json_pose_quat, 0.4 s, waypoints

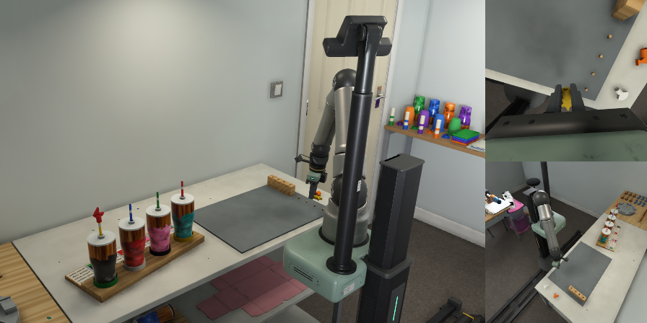R 405 -268 100, 10 0 -100, 40 -91 4, 15. Base. Camera -760 1164 986, 69 -61 -38, -66 -76 2
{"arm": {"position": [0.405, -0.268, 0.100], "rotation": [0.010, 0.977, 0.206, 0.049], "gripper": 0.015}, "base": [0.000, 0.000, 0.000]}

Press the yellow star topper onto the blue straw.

{"arm": {"position": [0.416, -0.182, 0.136], "rotation": [0.104, 0.906, 0.407, -0.040], "gripper": 0.000}}
